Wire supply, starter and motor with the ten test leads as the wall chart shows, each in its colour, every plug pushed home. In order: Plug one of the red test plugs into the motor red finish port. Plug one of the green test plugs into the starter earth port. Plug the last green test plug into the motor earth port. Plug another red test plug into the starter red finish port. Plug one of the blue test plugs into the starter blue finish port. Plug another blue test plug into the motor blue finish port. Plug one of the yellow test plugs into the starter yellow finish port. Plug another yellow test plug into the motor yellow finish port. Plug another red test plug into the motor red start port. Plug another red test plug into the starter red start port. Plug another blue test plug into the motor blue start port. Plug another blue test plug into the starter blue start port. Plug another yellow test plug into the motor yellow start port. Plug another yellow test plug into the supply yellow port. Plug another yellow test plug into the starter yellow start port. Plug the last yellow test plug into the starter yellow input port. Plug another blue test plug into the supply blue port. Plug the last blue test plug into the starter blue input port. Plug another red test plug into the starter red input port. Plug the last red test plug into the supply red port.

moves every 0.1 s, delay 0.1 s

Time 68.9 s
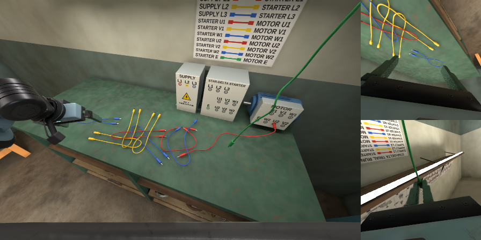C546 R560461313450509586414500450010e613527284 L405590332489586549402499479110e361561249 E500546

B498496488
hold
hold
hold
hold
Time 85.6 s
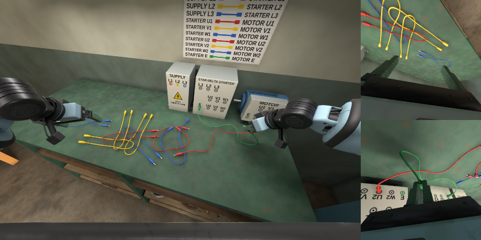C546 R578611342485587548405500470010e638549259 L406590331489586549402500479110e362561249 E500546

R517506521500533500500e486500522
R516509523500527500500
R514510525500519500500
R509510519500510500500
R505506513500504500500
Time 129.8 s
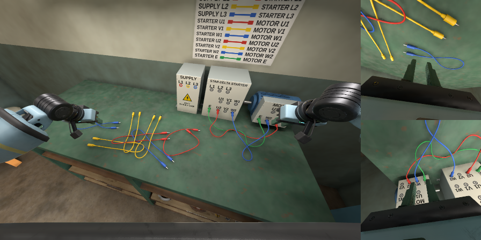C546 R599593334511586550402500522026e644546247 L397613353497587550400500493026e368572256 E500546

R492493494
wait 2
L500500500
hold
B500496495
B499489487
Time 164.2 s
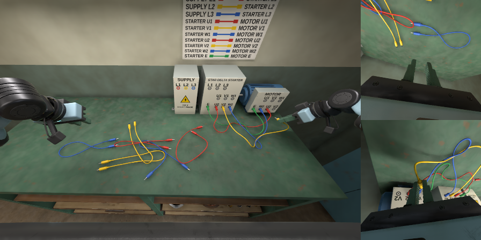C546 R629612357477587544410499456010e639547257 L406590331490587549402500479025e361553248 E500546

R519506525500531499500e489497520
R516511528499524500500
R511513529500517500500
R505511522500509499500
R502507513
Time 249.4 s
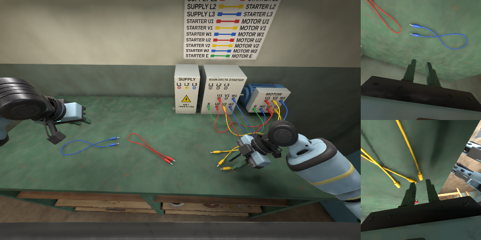C546 R552625304451587492517500401026e626595249 L406590332490587549402500479025e361553248 E500546

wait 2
R499505500500501500500
R497511499
R495516499500502500500
R495517499500503500500
R496514499
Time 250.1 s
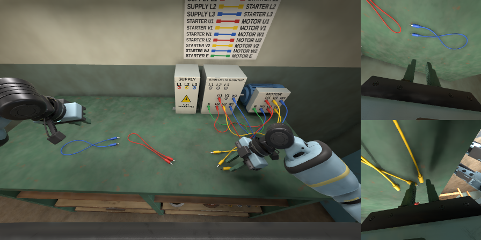C546 R551629304451587493515500401026e625597248 L406590332490587549402500479025e361553248 E500546

R497509500500501500500
hold
hold
R500500500500500500493
hold
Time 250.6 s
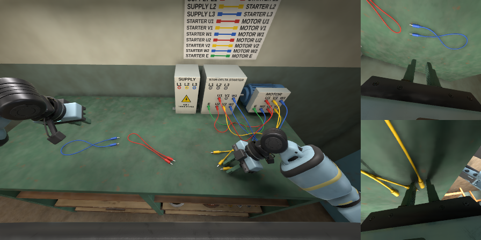C546 R550633304450587494513500401026e624599246 L406590332490587549402500479025e361553248 E500546

hold
hold
R500500500500500500481
hold
hold
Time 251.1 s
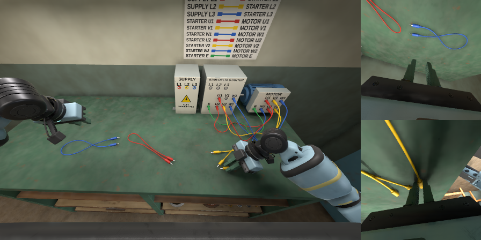C546 R550633304450587493513500401011e624599246 L406590332490587549402500479025e361553248 E500546

hold
R500499500
R499494501
R498487503500501501500
R495478505500502501500
R491472508500502502500
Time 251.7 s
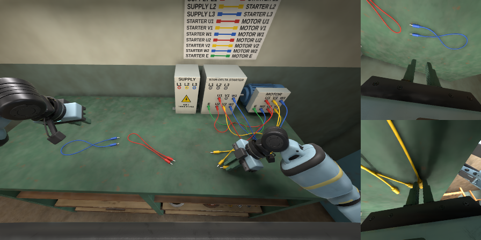C546 R549630304450586494512500401011e624598247 L406590332490587549402500479025e361553248 E500546

R487471513500503502500
R483473517499505502500
R478478520499506502500
R475484523500506502500
R473490525501507501500
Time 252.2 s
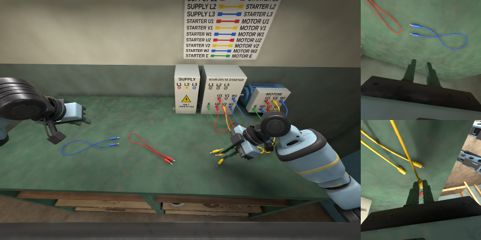C546 R540615313446584497504500400011e616598261 L406590332490587549402500479025e361553248 E500546

R472493526501507501500
R471495526500507501500
R470495526500507501500
R469494524501507501500
R469494521501507502500
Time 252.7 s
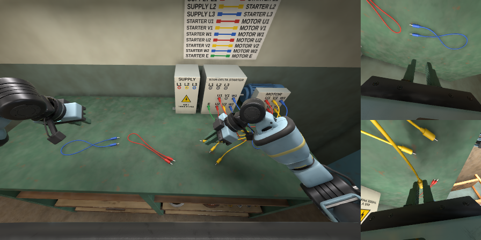C546 R526612325445584504493500400011e604598271 L406590332490587549402500479025e361553248 E500546

R468494517500506502500
R466493513500506502500
R465492510501506502500
R465491507501505502500
R465491504501504502500
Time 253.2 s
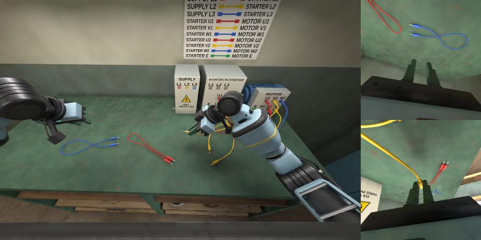C546 R508608334443582511481500402011e590598280 L406590332490587549402500479025e361553248 E500546

R465491503501504503500
R465492502501504503500
R465491502501504502500
R465491502501504502500
R465492502500505503500
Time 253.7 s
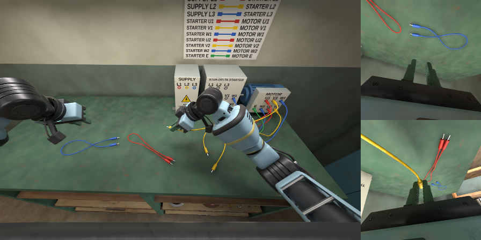C546 R489603335441579516474500403011e576597285 L406590332490587549402500479025e361553248 E500546

R466492502500505503500
R466491502501504502500
R466491503501504502500
R466491503501504502500
R469493502501504502500
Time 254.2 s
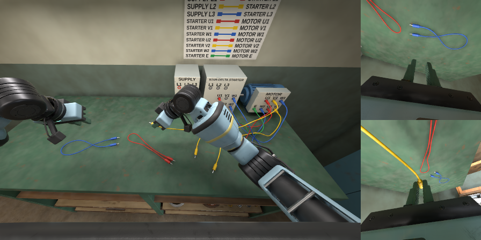C546 R468598337439576522466500406011e559593289 L406590332490587549402500479025e361553248 E500546

R474493502501503502500
R482495501501502501500
R489497501501502501500
R495499500
hold
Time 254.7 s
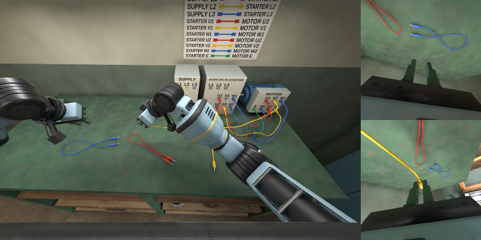C546 R458595337438574526462500408011e552591289 L406590332490587549402500479025e361553248 E500546

hold
R500500500
hold
hold
hold
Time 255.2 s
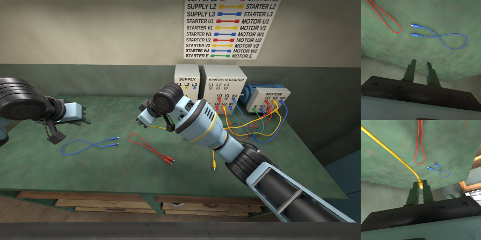C546 R457595337438574526461500408011e552591289 L406590332490587549402500479025e361553248 E500546

hold
R500492500500500501500
R499481499501500502500
R498468499502500504500
R498457498503501506500
R498452498503501507500
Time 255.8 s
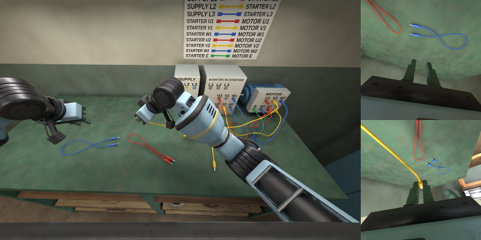C546 R457585337435571528461500408011e551587291 L406590332490587549402500479025e361553248 E500546

R497451498503501507500
R497452499503501507500
R498451499503501507500
R498453498503500506500
R498453498503500506500
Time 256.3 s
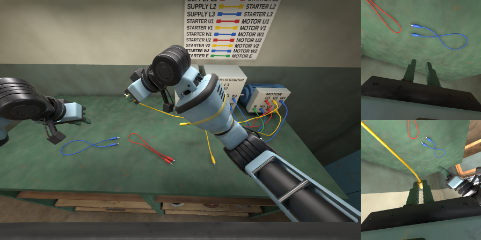C546 R456561336428561532459500409011e549580294 L406590332490587549402500479025e361553248 E500546

R498455498503501506500
R499457498503501507500
R499458498503500507500
R499458498503500506500
R499460498502500506500
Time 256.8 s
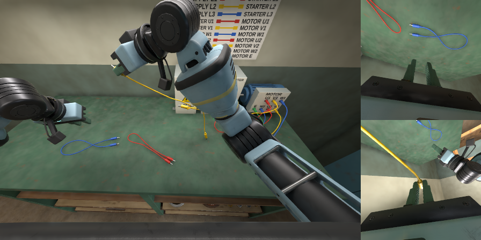C546 R455537335421551536459500409011e546569297 L406590332490587549402500479025e361553248 E500546

R500461497502500506500e499481504
R500463497503501506500e505477506
R501464498503501506500
R501464497503500506500
R500466497502499505500
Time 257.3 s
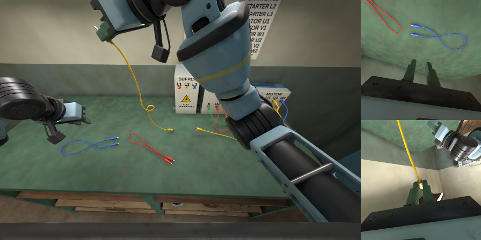C546 R455514333416539538458500409011e545555300 L406590332490587549402500479025e360553248 E500546

R500466497502500505500
R501467498503500506500
R501467498503500506500e506479502
R501469497502500505500e509476502
R501468497502500505500
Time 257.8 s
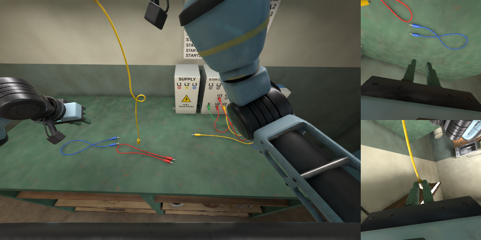C546 R455498332413530539459500409011e545547300 L406590332490587549402500479025e361553248 E500546

R501469497502500505500
R500469498502500505500
R500468497503500505500
R501469497503500505500
R501469498503500505500
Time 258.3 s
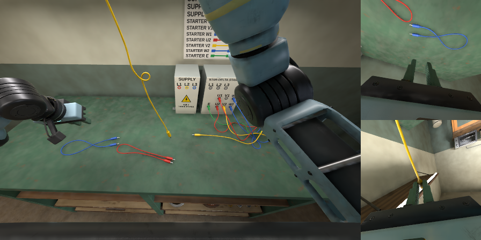C546 R456481330411521540459500409011e544536300 L406590332490587549402500479025e361553248 E500546

R501470498502500505500e502480497
R501471497502500505500e506479497
R501475498502500505500e505481498
R501479498502500504500e501487497 Le499501499
R500488500
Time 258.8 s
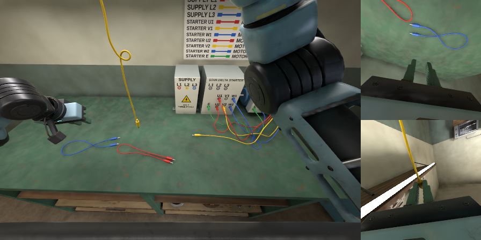C546 R456464329409511541459500409011e545524297 L406590331490587548402500479025e360553248 E500546

R499488497
R501500502
R501499500500500501500
hold
hold
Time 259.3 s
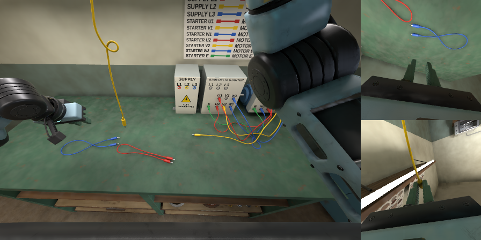C546 R456462328409509541459500409011e545524297 L406590332490587549402500479025e361553248 E500546

hold
hold
hold
hold
hold
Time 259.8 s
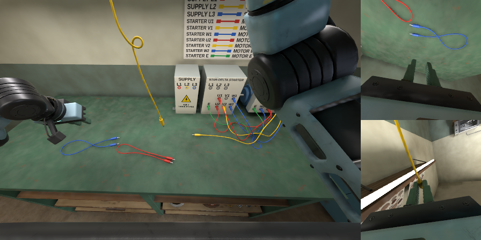C546 R456462328409509541459500409011e545524297 L406590332490587549402500479025e361553248 E500546

hold
hold
hold
hold
hold
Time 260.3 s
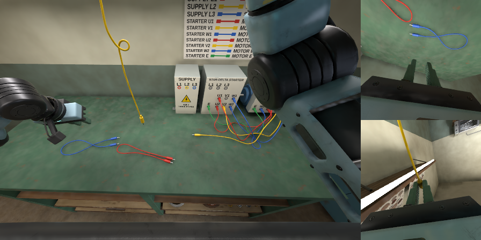C546 R456462328409509541459500409011e545524297 L406590332490587549402500479025e361553248 E500546

hold
hold
hold
hold
hold
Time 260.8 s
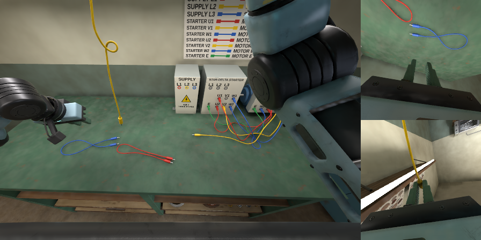C546 R456462328409509541459500409011e545524297 L406590332490587549402500479025e361553248 E500546

hold
hold
hold
hold
hold
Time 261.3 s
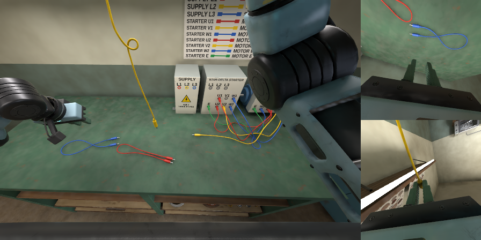C546 R456462328409509541459500409011e545524297 L406590332490587549402500479025e361553248 E500546

hold
hold
hold
hold
hold
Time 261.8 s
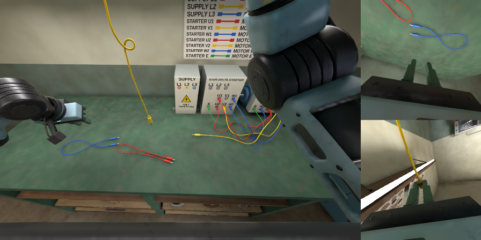C546 R456462328409509541459500409011e545524297 L406590332490587549402500479025e361553248 E500546

hold
hold
hold
hold
hold
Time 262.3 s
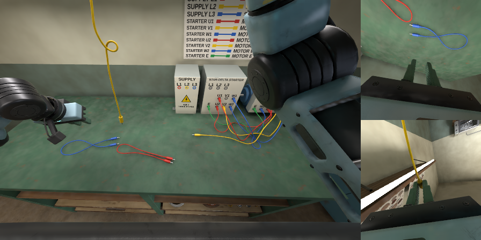C546 R456462328409509541459500409011e545524297 L406590332490587549402500479025e361553248 E500546

hold
hold
hold
hold
hold
